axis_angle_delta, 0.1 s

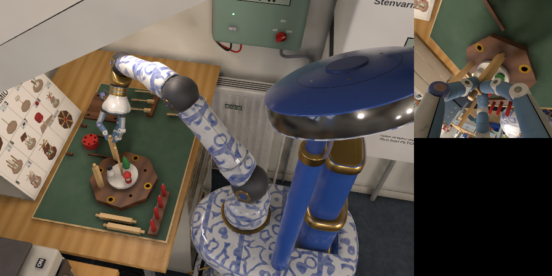R 534 -134 954, 9 54 -84, -92 -28 -28, 7, tips 0 -15 145, 4 1 141, -13 7 146. Base. Camera 52 721 2062, 12 -63 -77, -98 -19 0

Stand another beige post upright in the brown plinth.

position: 0.0 0.1 -0.3; gripper: 0.0; thumb: -0.1 1.3 -0.7; index: 0.0 -0.1 0.0; middle: 1.2 -1.5 -0.9
base: 0.0 0.0 0.0
